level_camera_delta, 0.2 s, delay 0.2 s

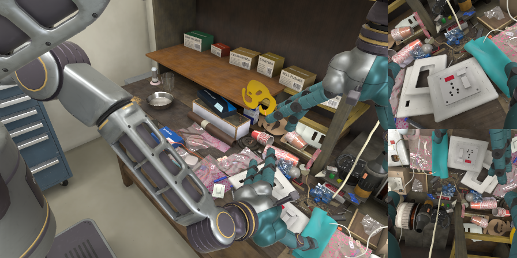R 359 401 480, 0 100 0, -78 0 63, 202, tips 0 -119 232, 37 164 207, 0 116 235, -37 164 207. L 286 628 460, 71 47 52, 36 40 -84, 202, tips 0 119 232, 37 -156 214, 0 -117 235, -37 -156 214. Camera 1522, 0 61 80, 100 -1 0

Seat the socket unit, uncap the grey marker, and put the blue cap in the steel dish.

R500500500500500500480t500514500i500499500m500486500r500499500 L479479523492505499480t500486500i500491493m500515500r500492492
